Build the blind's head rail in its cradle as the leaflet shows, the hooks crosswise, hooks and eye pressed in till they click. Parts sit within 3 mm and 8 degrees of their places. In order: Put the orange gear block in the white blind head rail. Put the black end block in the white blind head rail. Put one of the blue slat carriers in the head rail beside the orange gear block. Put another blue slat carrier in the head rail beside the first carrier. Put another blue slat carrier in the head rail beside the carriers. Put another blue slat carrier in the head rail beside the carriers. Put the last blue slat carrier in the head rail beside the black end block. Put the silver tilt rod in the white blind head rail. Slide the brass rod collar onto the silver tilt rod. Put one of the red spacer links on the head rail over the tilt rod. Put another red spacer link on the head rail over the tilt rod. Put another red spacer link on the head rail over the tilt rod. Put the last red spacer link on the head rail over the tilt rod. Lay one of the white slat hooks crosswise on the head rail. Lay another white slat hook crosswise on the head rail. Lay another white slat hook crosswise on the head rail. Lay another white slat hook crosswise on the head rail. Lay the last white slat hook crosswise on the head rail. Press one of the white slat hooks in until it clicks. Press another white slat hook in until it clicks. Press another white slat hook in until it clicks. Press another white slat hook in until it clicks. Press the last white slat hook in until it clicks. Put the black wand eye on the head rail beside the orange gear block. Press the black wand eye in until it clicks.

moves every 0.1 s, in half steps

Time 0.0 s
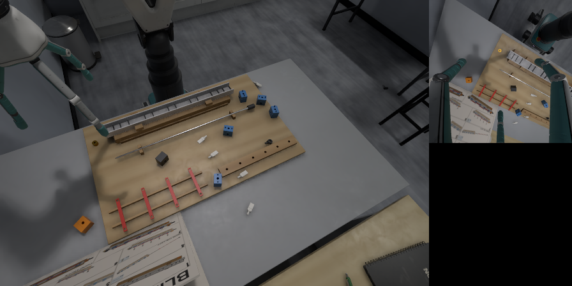C562 R420594322500600500590500543175t500404700i583548700m417548700e337535349

R502498502
R500502498500490500500t500506500i495497500m505497500
R499508490500476500500t500512500i490494500m510494500
R497518479500454500500t500512500i490494500m510494500
R494528467500432500500t500511500i491495500m509495500
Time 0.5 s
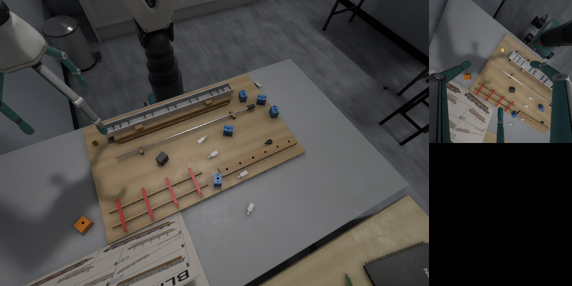C562 R420595320500600500583500555154t500417700i572542700m428542700e337536349

R493534461500416500500t500511500i490495500m510495500
R492540455498408500500t500511500i490495500m509495500e499522494
R492540453498404500500t500511500i491495500m509495500e499520494
R490542452498402500500t500511500i491494500m509494500e499516496
R490540452498400500500t500511500i491494500m509494500e503518492
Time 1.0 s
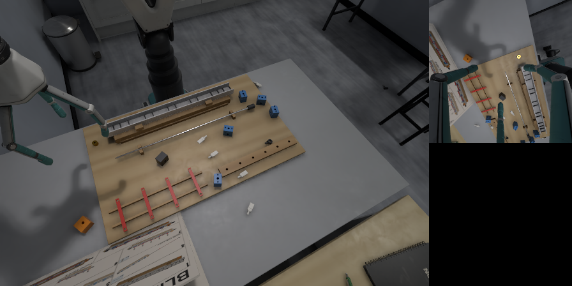C562 R418604310500600500535500594119t500435700i557533700m442533700e337540347

R490542452500400500500t500511500i490494500m510494500
R492540453500402500500t500511500i490495500m510495500
R492542453500402500500t500511500i490494500m510495500
R492540455498402500500t500512500i490494500m510494500
R490540452498400500500t500512500i490494500m510494500
